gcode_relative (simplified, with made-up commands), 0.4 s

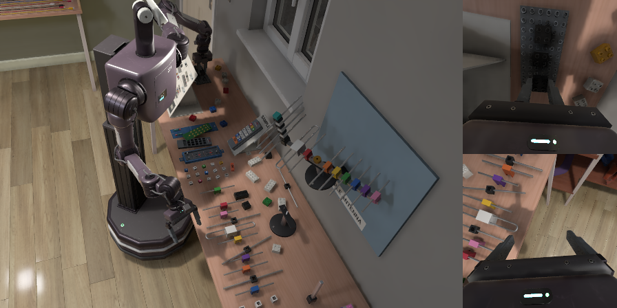R 436 -399 109, 45 -19 -88, -39 -92 0, 110. L 1 673 62, 0 0 -100, 71 71 0, 30. Base. Camera 797 -1141 1448, -20 66 -73, 92 37 9

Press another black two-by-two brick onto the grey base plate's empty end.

T2 G91 G1 X1.0 Y-1.3 Z-0.2 A0.0 B0.0 C0.0 S20.3
